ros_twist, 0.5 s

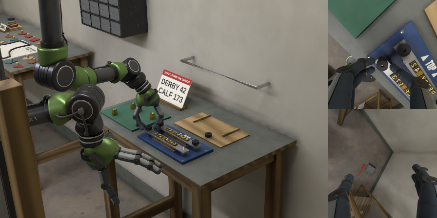R 361 -231 229, 67 -2 -74, 74 -2 67, 126, tips 0 -75 146, 12 74 147, -12 74 147. L 306 459 49, -2 -1 -100, 100 -4 -2, 31, tips 0 25 146, 12 -24 146, -12 -24 147. Base. Camera 548 -1250 888, -10 91 -41, 100 9 -4

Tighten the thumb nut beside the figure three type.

right_twist: {linear: {x: 0.001, y: 0.000, z: 0.000}, angular: {x: 0.00, y: 0.00, z: 0.00}}
right_gripper: {position: 0.126}
right_thumb: {thumb_x: 0.000, thumb_y: 0.000, thumb_z: 0.000}
right_index: {index_x: 0.000, index_y: 0.000, index_z: 0.000}
right_middle: {middle_x: 0.000, middle_y: 0.000, middle_z: 0.000}
left_twist: {linear: {x: 0.001, y: 0.000, z: 0.000}, angular: {x: 0.01, y: 0.00, z: 0.94}}
left_gripper: {position: 0.011}
left_thumb: {thumb_x: 0.000, thumb_y: -0.021, thumb_z: -0.007}
left_index: {index_x: 0.000, index_y: 0.016, index_z: -0.005}
left_middle: {middle_x: 0.000, middle_y: 0.014, middle_z: -0.004}
cmd_vel: {linear: {x: 0.000, y: 0.000}, angular: {z: 0.000}}
